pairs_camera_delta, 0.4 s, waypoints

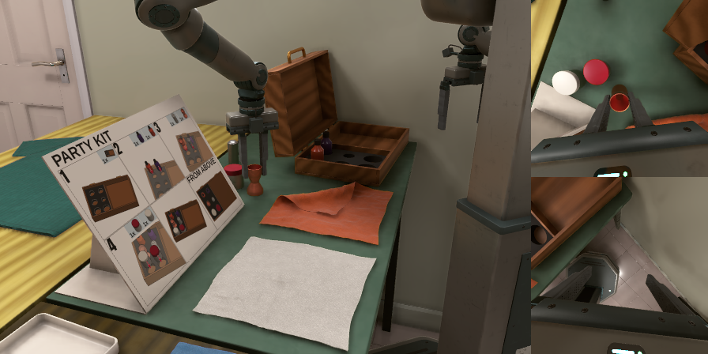R 583 -161 1427, 3 92 39, 95 -15 28, 128. L -30 -15 1297, 3 92 39, 95 -15 28, 40. Base. Camera 558, -3 -92 -39

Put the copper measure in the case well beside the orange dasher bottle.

R: position x=+0 y=+0 z=+0 rotation rx=+0.1 ry=+0.0 rz=+0.1 | L: position x=+11 y=-88 z=-31 grip=-10 | base forward=+0 left=+0 turn_left=+0.0
